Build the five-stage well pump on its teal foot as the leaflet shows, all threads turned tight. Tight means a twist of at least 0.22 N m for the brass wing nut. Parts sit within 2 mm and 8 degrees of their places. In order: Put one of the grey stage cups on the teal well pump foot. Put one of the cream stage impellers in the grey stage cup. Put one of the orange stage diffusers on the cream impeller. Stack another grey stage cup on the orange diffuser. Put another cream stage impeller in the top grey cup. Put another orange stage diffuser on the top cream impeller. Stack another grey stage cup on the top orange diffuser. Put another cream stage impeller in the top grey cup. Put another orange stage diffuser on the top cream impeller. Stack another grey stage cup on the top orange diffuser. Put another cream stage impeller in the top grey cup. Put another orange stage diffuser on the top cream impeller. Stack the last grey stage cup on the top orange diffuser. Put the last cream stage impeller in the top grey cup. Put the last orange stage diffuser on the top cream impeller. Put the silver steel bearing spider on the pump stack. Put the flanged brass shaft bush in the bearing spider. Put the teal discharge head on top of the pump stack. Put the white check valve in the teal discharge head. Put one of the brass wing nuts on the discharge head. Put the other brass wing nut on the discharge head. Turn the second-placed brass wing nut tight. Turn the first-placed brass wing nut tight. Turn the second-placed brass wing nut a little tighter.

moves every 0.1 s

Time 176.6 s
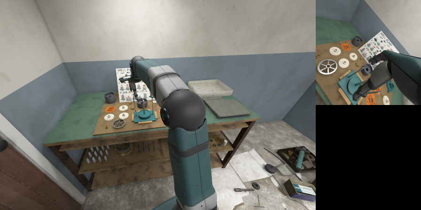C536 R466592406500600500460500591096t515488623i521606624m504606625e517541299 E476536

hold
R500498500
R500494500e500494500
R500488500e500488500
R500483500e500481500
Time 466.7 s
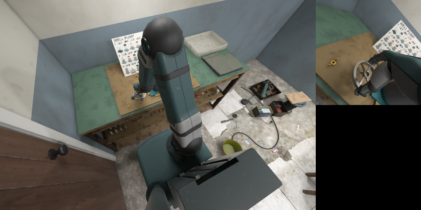C560 R470670372500600500451500587085t515497624i522597625m504598625e505540317 E476560

R526449504500506500500
R526449505500506500500
R527450506500507499500
R529451510500507499500
R530457519500509499500
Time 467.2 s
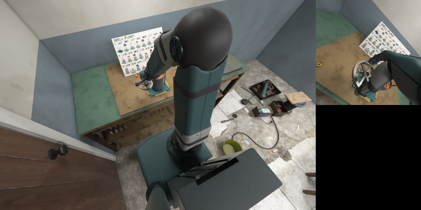C560 R483645376500600500461499592085t515497624i522597625m504598625e520529297 E476560

R531465529500510500500
R531477540500510500500
R530488547500510499500
R528499548500509499500
R525506544500507500500
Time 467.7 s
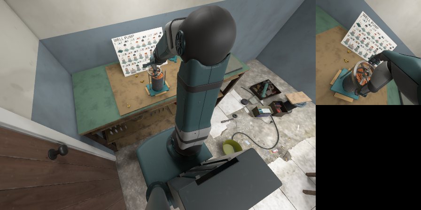C560 R497637396500600500478500597085t515497624i522597625m504598625e523529300 E476560

R517511529500505500500
R509513513
R503510503
R501505501
R501502501501500500500
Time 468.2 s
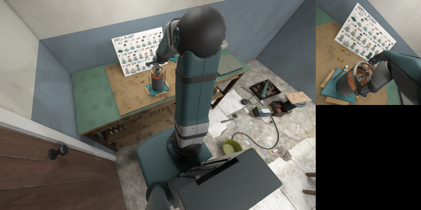C560 R500642402500600500481500598085t515497624i522597625m504598625e523532309 E476560

hold
hold
R500500500
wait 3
R500504499
R501509499
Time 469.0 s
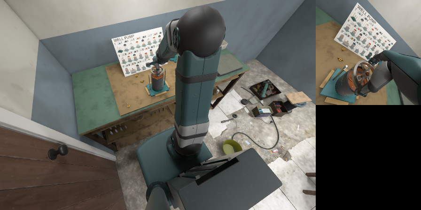C560 R501643402500600500481500598085t515497624i522597625m504598625e523533309 E476560

R501514499
R500515499
R500513499
R500509500
R500505500
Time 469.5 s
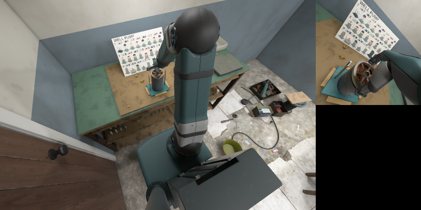C560 R501650402500600500481500598085t515497624i522597625m504598625e522535313 E476560

R500503500
R499502500
R499500501
hold
hold
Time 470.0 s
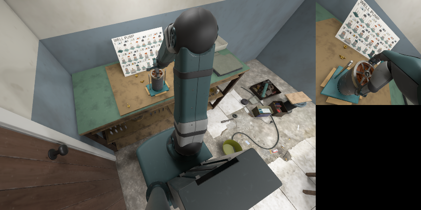C560 R500651402500600500481500598085t515497624i522597625m504598625e522535314 E476560

hold
R500500500t500506501i499496501m500498500
Rt499500500i500499500m500499500
Rt500498500i500502500m500502500
R500499500t500496500i500504500m500505500
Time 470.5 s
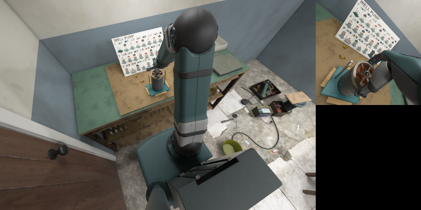C560 R500651402500600500481500598089t515495624i522599625m504600625e522535314 E476560

Rt501490499i500509499m500508500
Ri500507499
Rt500495499i500503499
Rm500501500
hold
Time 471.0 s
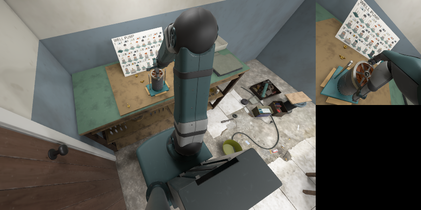C560 R500651402500600500481500598096t515487623i521603625m504607625e522535314 E476560

Rt500501500
hold
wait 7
R500497500
R500493500
R500488500
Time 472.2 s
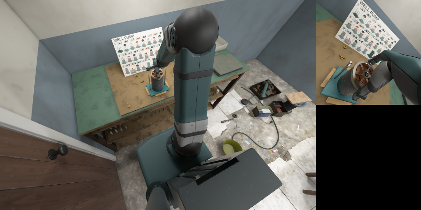C560 R500649402500600500481500598096t515488622i521602625m504607625e522535313 E476560

R500485500
R500484500
R500487500
R500491500
R500495500
